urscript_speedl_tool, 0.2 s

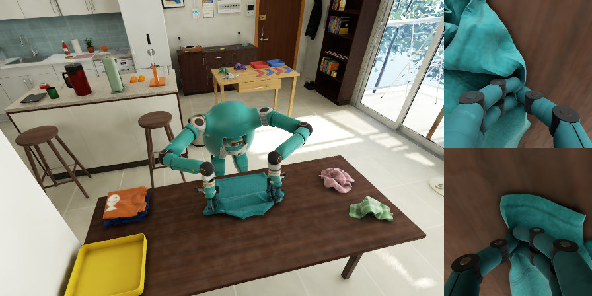R -88 930 775, 7 97 -23, 15 22 97, 0, tips 0 -8 146, 12 3 146, -12 4 148. L 234 924 820, 2 95 -31, 42 -29 -86, 0, tips 0 6 147, 12 -5 148, -12 -6 147. Base. Camera 959, -3 58 82, 100 5 0

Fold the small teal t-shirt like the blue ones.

speedl(in_tool([0.000, 0.000, 0.000, 0.00, 0.00, 0.00]), a=5) # right
rq_move(255) # right
set_thumb([0.000, 0.000, 0.000]) # right
set_index([0.000, 0.000, 0.000]) # right
set_middle([0.000, 0.000, 0.000]) # right
speedl(in_tool([0.000, 0.000, 0.000, 0.00, 0.00, 0.00]), a=5) # left
rq_move(255) # left
set_thumb([0.000, 0.000, 0.000]) # left
set_index([0.000, 0.000, 0.000]) # left
set_middle([0.000, 0.000, 0.000]) # left
set_base([0.004, 0.000, 0.00])
